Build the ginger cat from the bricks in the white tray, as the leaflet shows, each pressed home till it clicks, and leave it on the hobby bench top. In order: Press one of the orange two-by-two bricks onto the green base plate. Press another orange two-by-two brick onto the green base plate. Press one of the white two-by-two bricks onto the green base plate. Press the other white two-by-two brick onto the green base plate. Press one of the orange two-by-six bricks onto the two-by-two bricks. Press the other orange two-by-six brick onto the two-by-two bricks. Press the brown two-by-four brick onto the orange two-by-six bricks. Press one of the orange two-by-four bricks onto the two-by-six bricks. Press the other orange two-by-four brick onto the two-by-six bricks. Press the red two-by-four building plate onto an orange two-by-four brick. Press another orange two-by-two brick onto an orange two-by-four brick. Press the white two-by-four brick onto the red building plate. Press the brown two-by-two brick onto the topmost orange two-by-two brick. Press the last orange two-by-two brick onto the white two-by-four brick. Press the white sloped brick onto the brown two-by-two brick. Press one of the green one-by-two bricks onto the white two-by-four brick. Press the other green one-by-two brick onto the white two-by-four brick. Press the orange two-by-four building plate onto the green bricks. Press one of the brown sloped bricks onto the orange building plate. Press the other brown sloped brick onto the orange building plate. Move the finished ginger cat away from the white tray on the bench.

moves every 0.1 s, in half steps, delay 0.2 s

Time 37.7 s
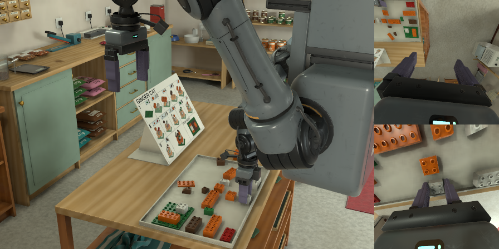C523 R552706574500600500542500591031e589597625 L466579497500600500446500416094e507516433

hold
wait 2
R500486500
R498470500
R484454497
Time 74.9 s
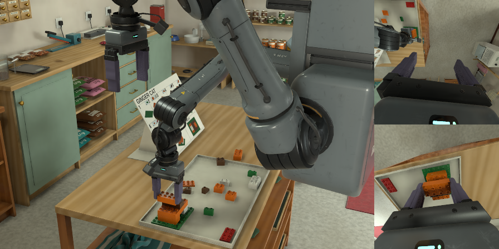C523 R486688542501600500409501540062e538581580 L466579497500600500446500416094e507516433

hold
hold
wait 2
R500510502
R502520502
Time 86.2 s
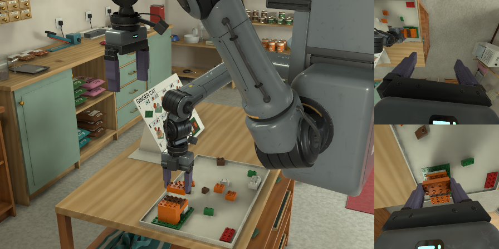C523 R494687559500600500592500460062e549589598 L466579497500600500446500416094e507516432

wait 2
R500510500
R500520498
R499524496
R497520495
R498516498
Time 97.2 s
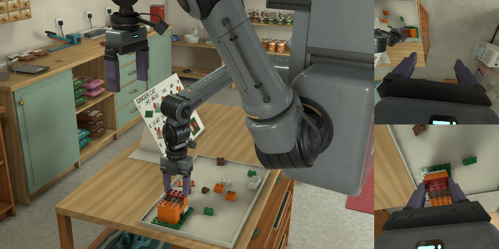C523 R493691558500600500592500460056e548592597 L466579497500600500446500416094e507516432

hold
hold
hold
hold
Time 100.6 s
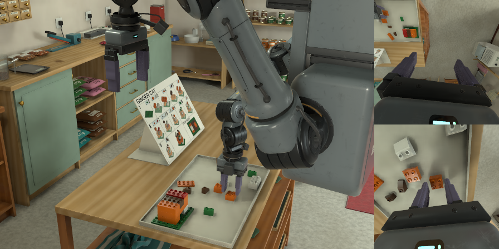C523 R540703579500600500592500460039e584596623 L466579497500600500446500416094e507516432

R498508500
R500502500
hold
R502500500500500500460
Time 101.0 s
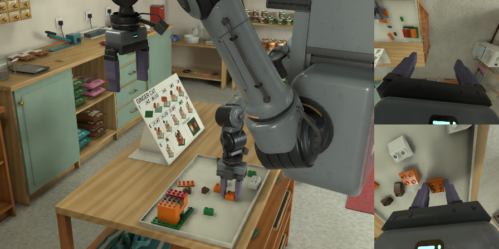C523 R540706578500600500592500460039e583597623 L466579497500600500446500416094e507516432

R500500500
hold
hold
hold
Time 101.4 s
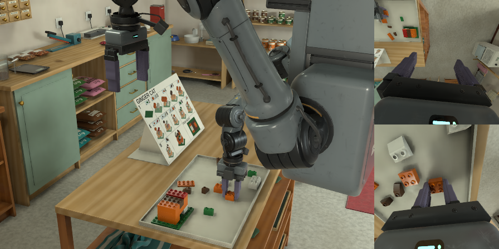C523 R540706579500600500592500460031e584597623 L466579497500600500446500416094e507516432

hold
R498486500
R494470497
R478444486e483466495
R460424473e462454487
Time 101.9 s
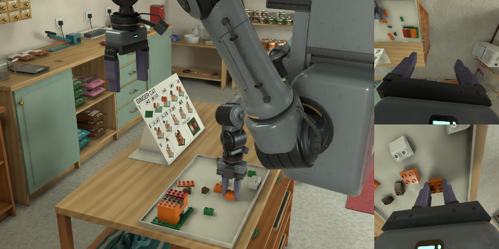C523 R539703578500600500592500460030e584596623 L466579497500600500446500416094e507516432

R436420459e440456471
R418432445e422462458
R405456437
R403478437
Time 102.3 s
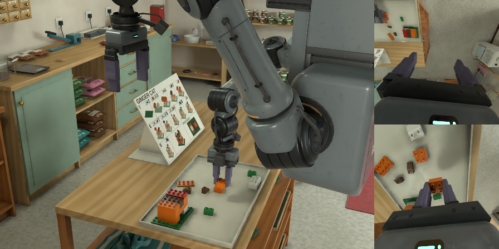C523 R523686568500600500592500460030e572586617 L466579497500600500446500416094e507515432

R404492435
R403498437
R405500437
R411500442e435502418
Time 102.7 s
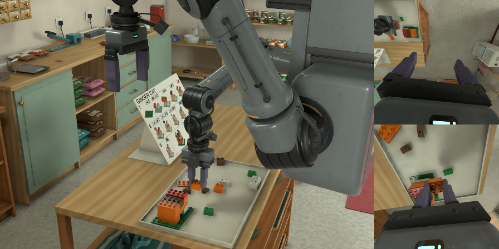C523 R505684555501600500592499460030e553586602 L466579497500600500446500416094e507516433

R427500451
R447502465
R471508481
R487512494
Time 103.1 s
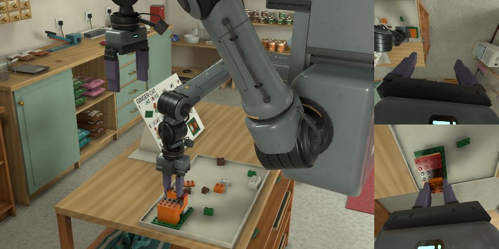C523 R488684545500600500592500460030e541587587 L466579497500600500446500416094e507516433

R496510499
hold
hold
hold
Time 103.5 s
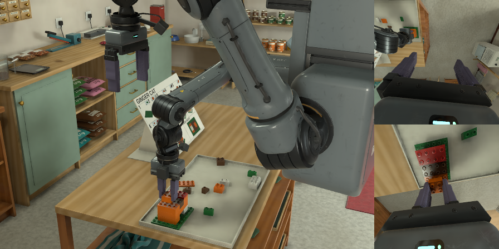C523 R487686544500600500592500460030e540589585 L466579497500600500446500416094e507516433

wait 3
R500506500
R500512500
R500512500
R500510500
R500510500
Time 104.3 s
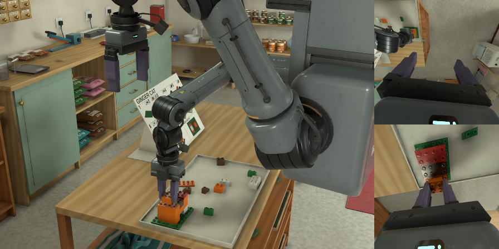C523 R487688544500600500592500460030e540590585 L466579497500600500446500416094e507516433

R500508500
R500506500
R500508500
R500510500
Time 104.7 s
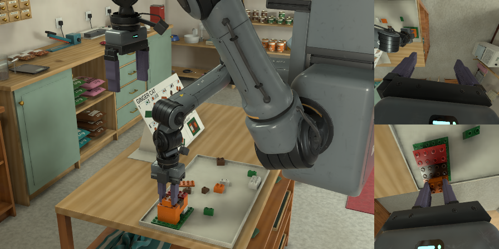C523 R487690544500600500592500460030e540591585 L466579497500600500446500416094e507516433

R500512500
R500514500
R500514500
hold
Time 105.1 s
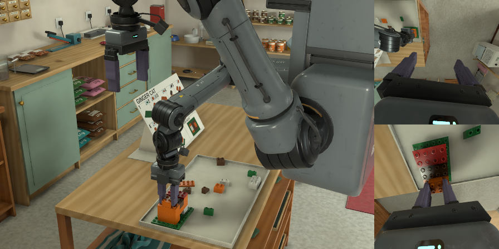C523 R487690544500600500592500460030e540592584 L466579497500600500446500416094e507516433

hold
R500508500
R500502500500502500510
R500500500500502500508
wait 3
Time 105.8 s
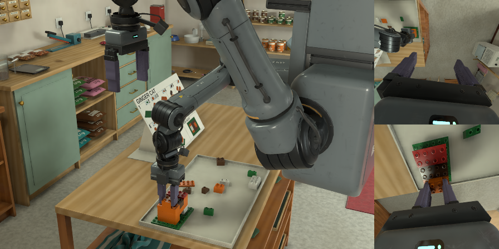C523 R487690544500600500591500459040e540592585 L466579497500600500446500416094e507516433

hold
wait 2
R500484500
R504466503500498500500
R514454513500490500500
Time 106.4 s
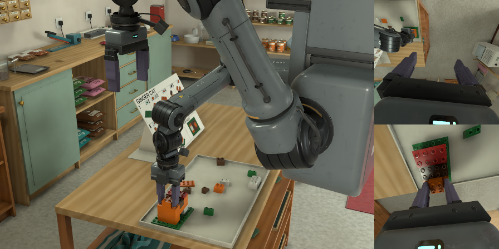C523 R487688544500600500591500459038e540591585 L466579497500600500446500416094e507516433

R532452526500480500533e524450537
R559466545500464500500e541444556
R583486563500452500500
R597498572500444500500
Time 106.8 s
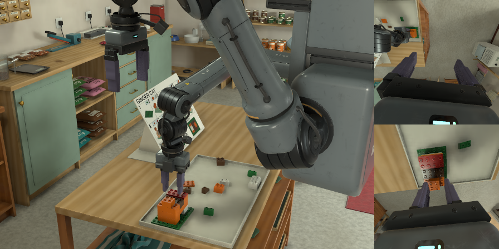C523 R494680549500600500597500474038e546581593 L466579497500600500446500416094e507516432

R599500576500440500500
R601502576500440498500
R601500576500440498500e594478567
R601500576500440498500e599478560
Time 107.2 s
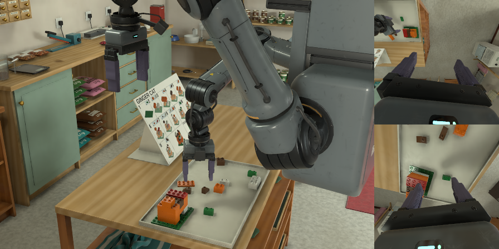C523 R516680566499600500598500519071e564577611 L466579497500600500446500416094e507516432

R601502576500440498500e605486553
R601508574500440500500e623512554
R603516576500440500500e632528547
R601538576500440498500e634550537
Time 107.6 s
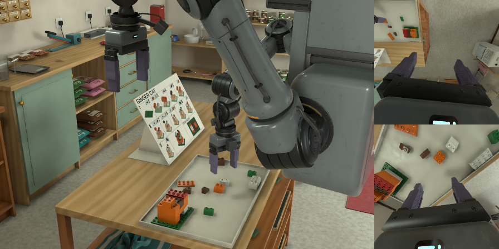C523 R541681585499600500576501565071e588575624 L466579497500600500446500416094e507516432

R595558573500442500500e628566522
R583570561500450500500e610564511
R563570547500462500500e579556501 Le498500500
R538554529502478500500e543536497
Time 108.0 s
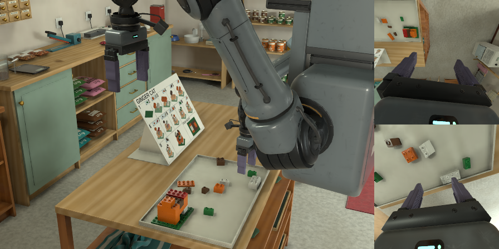C523 R559691598500600499547501588071e616587629 L466579497500600500446500416094e507516432

R518532513502490500500e515520496
R505514505e498506498
Re500500500
R498500500500500500500
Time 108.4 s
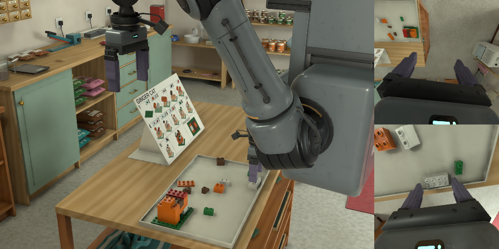C523 R565700602500600500537500593071e622592629 L466579497500600500446500416094e507516432

hold
hold
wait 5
R498500498
hold
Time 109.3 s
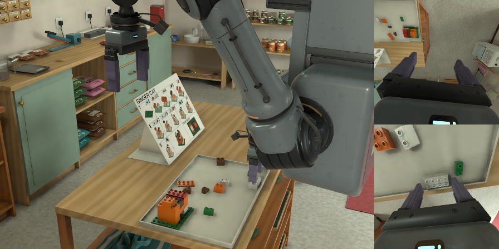C523 R564700602500600500537500593071e622593629 L466579497500600500446500416094e507516432

R500500500
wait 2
R500506500
R500512500
R500522500
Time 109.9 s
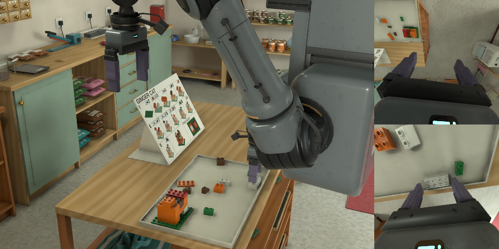C523 R564700602500600500537500593071e621593629 L466579497500600500446500416094e507516432

R498528500
R498524498
R500514500
hold
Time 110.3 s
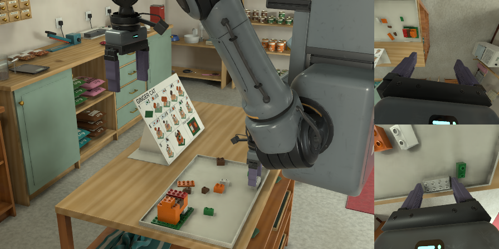C523 R564705602500600500537500593071e619595629 L466579497500600500446500416094e507516432

R500502500
R500500500500500500460
R500500500500500500460
R500500500500500500460
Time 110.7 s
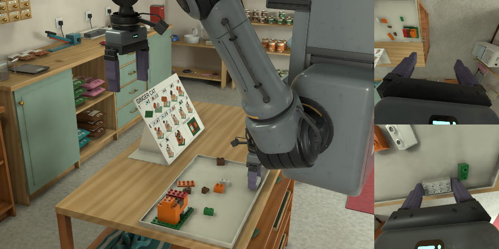C523 R564706602500600500537500593071e619595629 L466579497500600500446500416094e507516432

hold
R500500500500500500460
R500500500500500500490
R500500500500500500490
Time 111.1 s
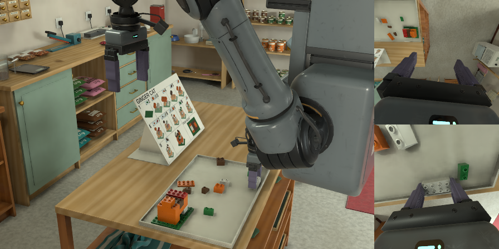C523 R564706602500600500537500593062e619595629 L466579497500600500446500416094e507516432

R500500500500500500490
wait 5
R498486500500502500500
R492466497500506500500
R474438485500516500500
R452418469500530500500
R427416455500546498500e423464501 Le502500500
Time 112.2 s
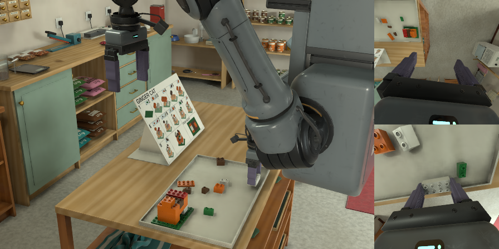C523 R562699600500600500543500590062e619593629 L466579497500600500446500416094e507516432

R408428444498558498500e392462494
R397454438500566500500
R395478435500568500500
R396494433500568500500e378496465
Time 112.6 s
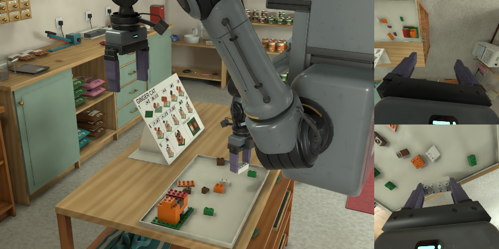C523 R543683589500600500576500565062e598586627 L466579497500600500446500416094e507516433

R396498433500568500500e380486453
R395500435500568500500e389494446
R395500435500568500500e397504438
R395500435500568502500e404496431
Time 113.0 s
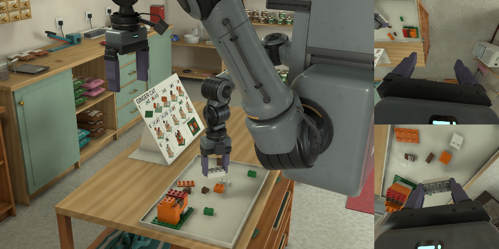C523 R519683575501600500598499518062e571585617 L466579497500600500446500416094e507516433

R401500438500566502500e415498429
R417498449500554500500e432500436
R440502461500540500500e450494447
R465500480500524502500e472490465
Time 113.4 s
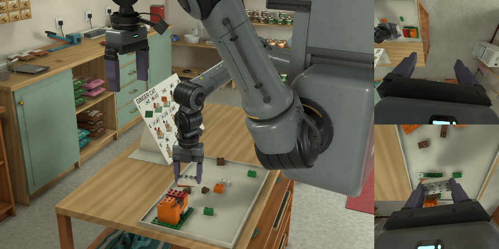C523 R498683561501600500596499471062e552585602 L466579497500600500446500416094e507516433

R483498491500510502500
R496500499
hold
hold
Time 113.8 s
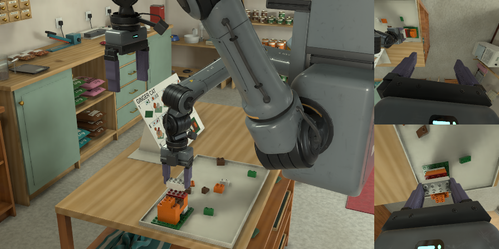C523 R493683558500600500592500460062e548584597 L466579497500600500446500416094e507516433

hold
R500500500500502500500
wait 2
R500506500
R500510500
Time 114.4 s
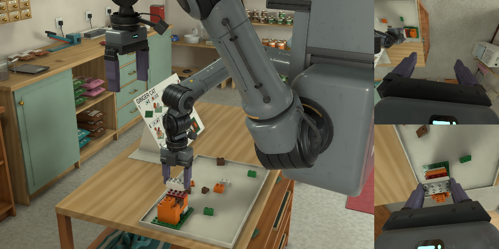C523 R493683558500600500591500459062e548584597 L466579497500600500446500416094e507516432

R502514500
R500516500500502500500
R500516500
R500512498
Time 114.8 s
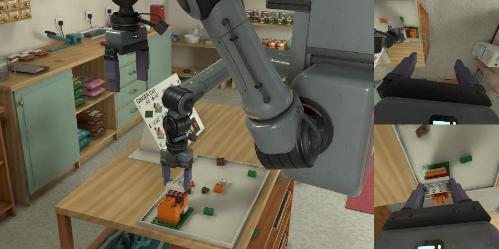C523 R493685558500600500591500459062e548586597 L466579497500600500446500416094e507516432

R500510498
R500508500
R500508500
R500512500
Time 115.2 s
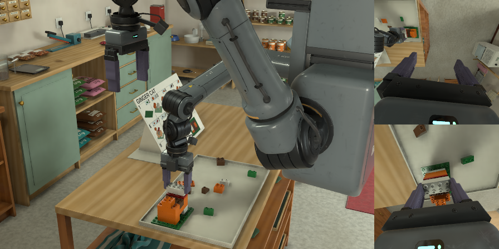C523 R493688558500600500591500458062e548587597 L466579497500600500446500416094e507516433

R500514500
R500518500
R502524500
R502524500
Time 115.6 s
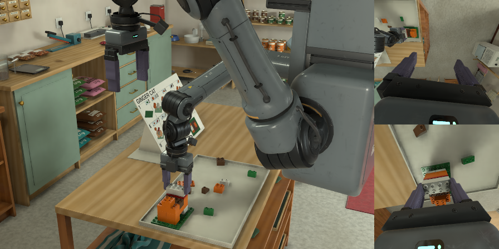C523 R493688558500600500591500459062e548588596 L466579497500600500446500416094e507516432

R502522500
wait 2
R500512500
R500502500500500500510
R500500500500500500508
